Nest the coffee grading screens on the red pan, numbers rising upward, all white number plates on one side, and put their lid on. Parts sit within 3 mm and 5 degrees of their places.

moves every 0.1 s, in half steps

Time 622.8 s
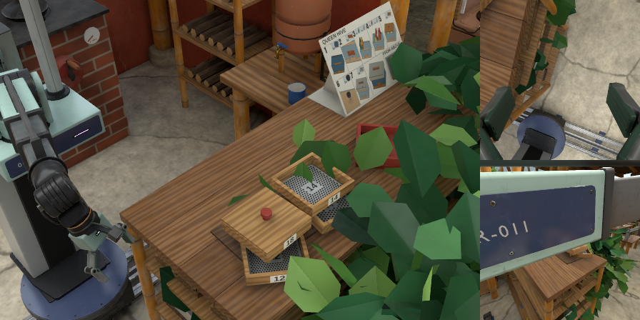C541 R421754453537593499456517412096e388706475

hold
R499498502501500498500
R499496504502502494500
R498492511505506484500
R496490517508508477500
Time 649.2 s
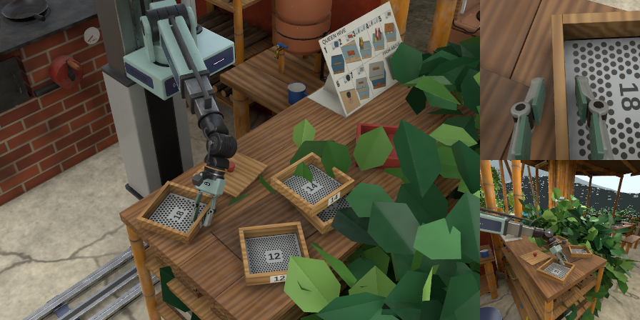C541 R459811537470576442411498545034e468762593

R503464499500498500500
R507432497503492499500
R524414489507486497500
R556416473511480495500
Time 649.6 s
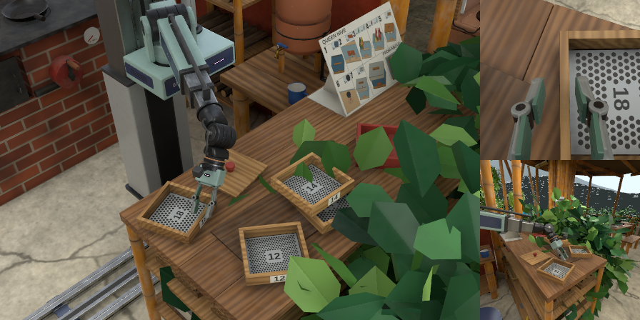C541 R461800536473577442409498541034e468754593

R586436456513476494500
R611460444514474493500
R620478438515474495500
R627486435515474495500
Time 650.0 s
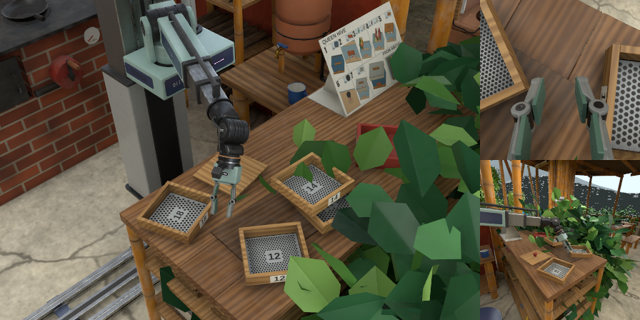C541 R479793527483582446404498527034e477745583

R630490435515474495500
R627490435515474495500
R626492437515474495500
R626492437514474497500
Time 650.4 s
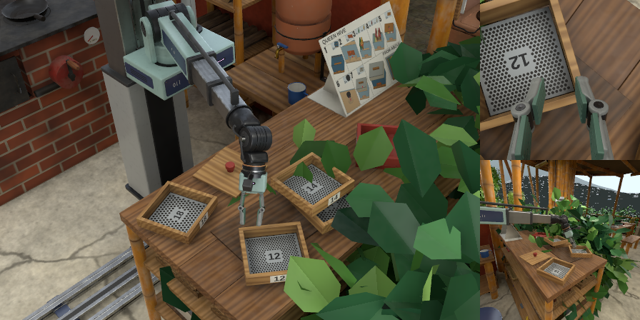C541 R499792516493587452401499513034e491741568

R628492436514474497500
R628490436516476498500
R626492437516476498500
R621492441516476498500
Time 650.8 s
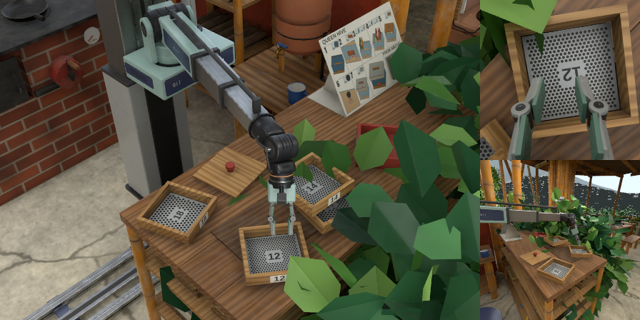C541 R517790507499591458400499501034e506738553

R607492446513478499500
R582492459510484499500
R555494471507488500500
R529498485
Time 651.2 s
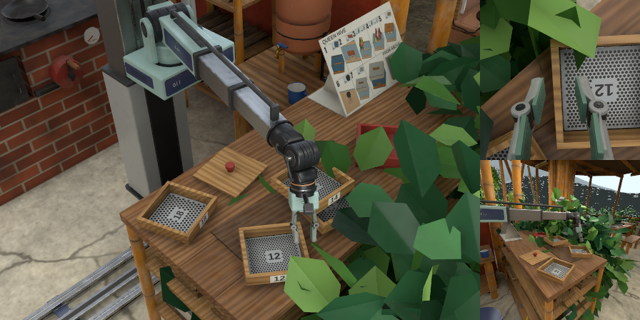C541 R533789499503593464401500490034e518736542

hold
hold
hold
R501510503
R500522507
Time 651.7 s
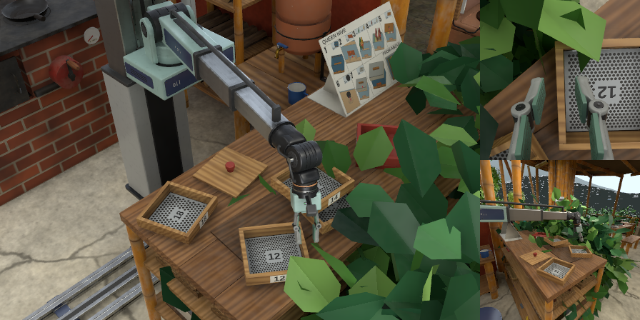C541 R534790498504593465401500489034e519736540

R498546513
R498568521
R496584528
R496586531
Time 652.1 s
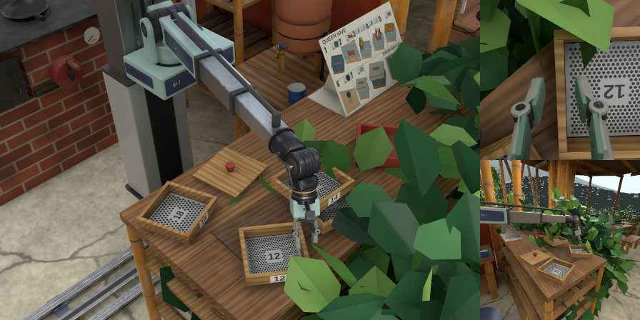C541 R534799501504593465401500489034e519744543

R497570527
R498552518
R499530509
hold
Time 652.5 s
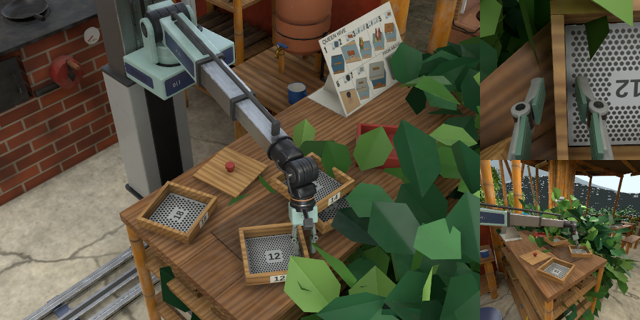C541 R533809505504593465401500489034e519753546

hold
R500500500500500500466
hold
hold
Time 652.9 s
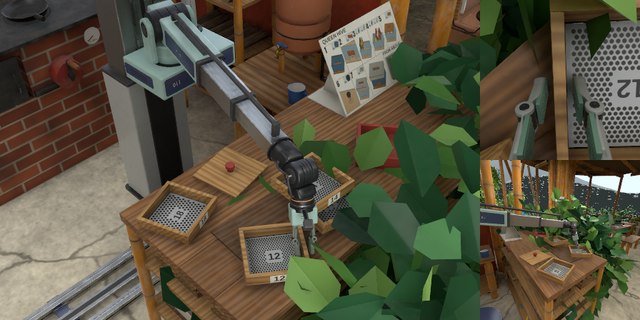C541 R533809505504593465401500489018e519753547

hold
hold
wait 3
R500490500
R500476500500502500500
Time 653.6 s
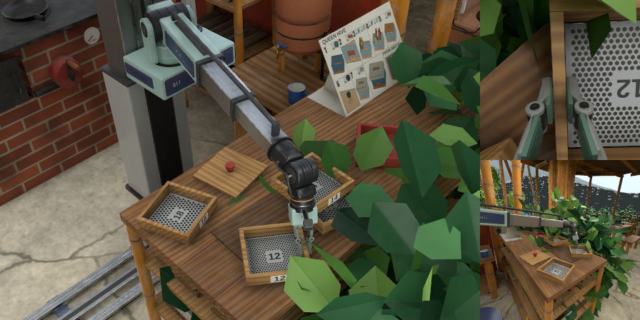C541 R533809505504593465401500489011e518753547

R498450499500508500500
R498424499499516502500
R499398502499528502500
R501376503498538503500
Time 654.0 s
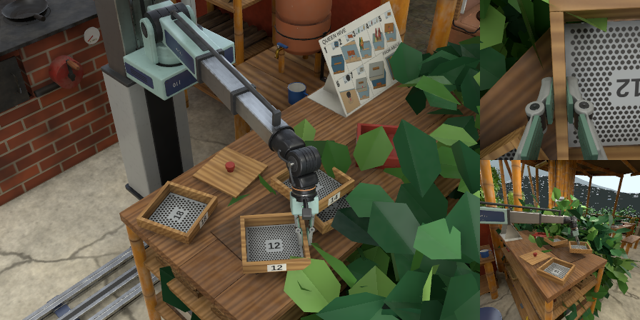C541 R533799505502593464400501497011e519744547

R504370512498544503500
R511376519498548503500
R520394535498548503500
R529414548499548504500
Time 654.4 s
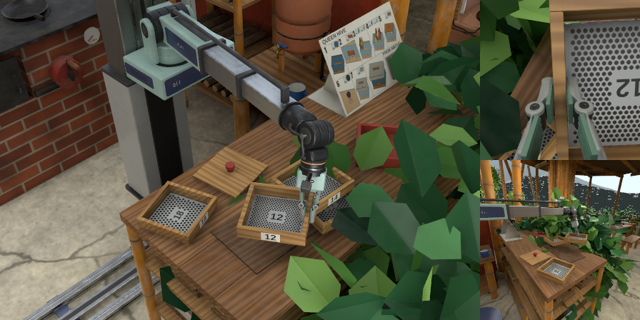C541 R535777508490593465404499526011e526727549

R539438564499548504500
R549458578499548504500
R560482595501548503500
R566500606501548503500
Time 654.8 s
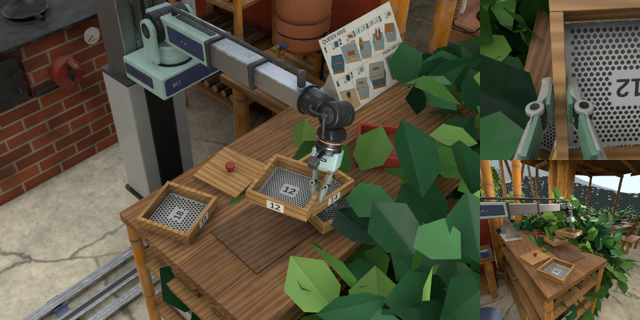C541 R544771521479593469415498552011e538720557

R573512615501548503500
R575520619501546503500
R575522622502546504500
R574524621502546504500
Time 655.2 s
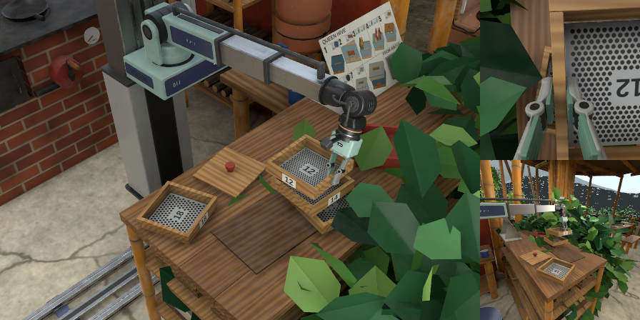C541 R554774538472592474429498571011e553722571

R574524621502546504500
R577524620502546504500
R577524620502546504500
R577524620503546502500
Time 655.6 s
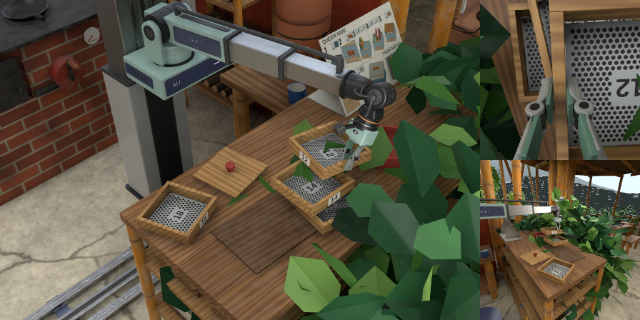C541 R569778560464592484453497588011e568726583

R577524620503546502500
R577524620503546502500
R577524620503546502500
R575524622503546502500
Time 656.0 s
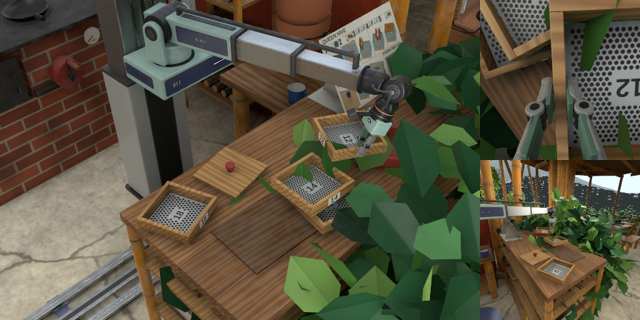C541 R581783580461592495478496598011e581730595

R575524622503546502500
R577524620504546501500
R574526613504544501500
R565528601504542501500
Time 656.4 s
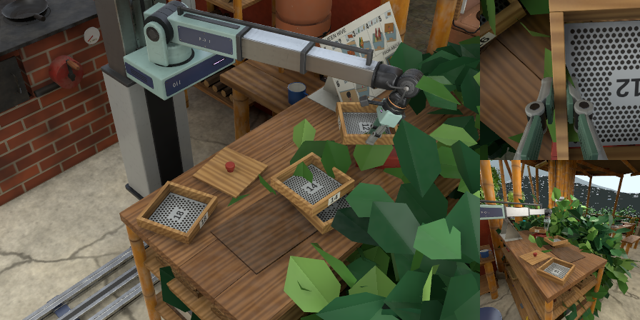C541 R594787599460592506504495600011e593734606

R547532574504532501500
R528532545504524501500
R513522520
hold
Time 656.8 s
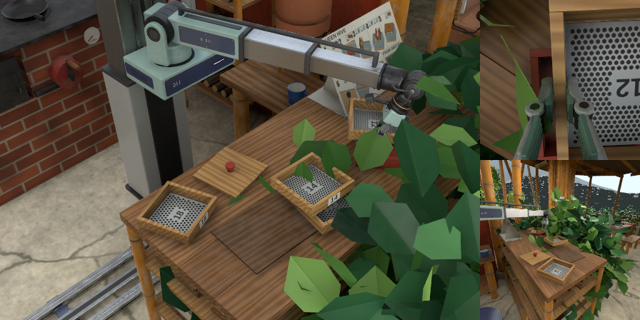C541 R599792606461591512517494598011e599739611

hold
hold
hold
R511504483
R523508469503500499500
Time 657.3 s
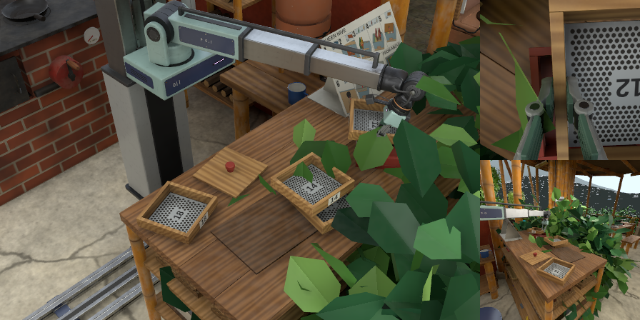C541 R600792605461591512517494598011e599739611

R529514459
R527518463
R524520468503500499500
R519520472
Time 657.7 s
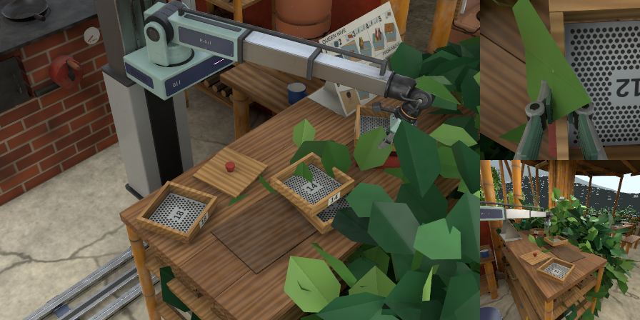C541 R604796599461591513517493598011e604742604

R513522480
R509522487
R509516487
R511510483
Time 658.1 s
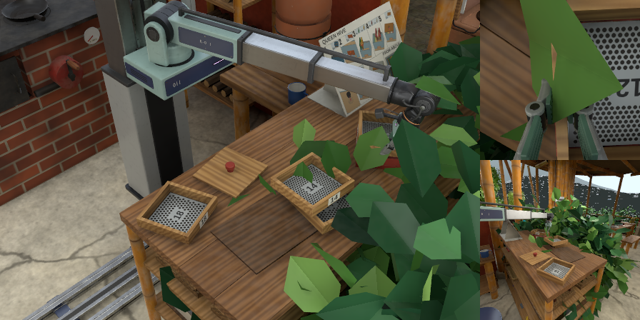C541 R605799597461591513518493598011e606745601

R509506487499500497500
R503504495496500495500
R501504498493502493500
R499506502491502492500
